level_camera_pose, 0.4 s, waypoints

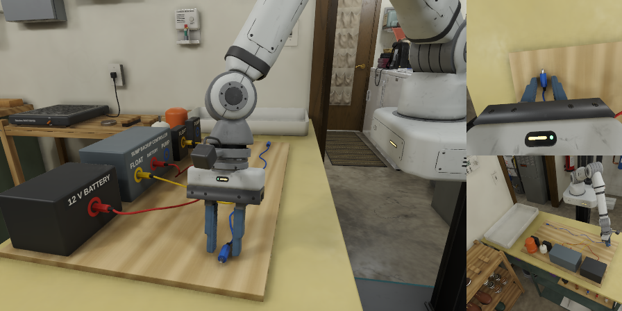R -20 277 375, -6 97 -25, -97 0 24, 29. Base. Camera 308, -1 33 94, 100 2 0
R495569344494597475403500524029 B500500500

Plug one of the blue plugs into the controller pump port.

R495570344494597475403500523029
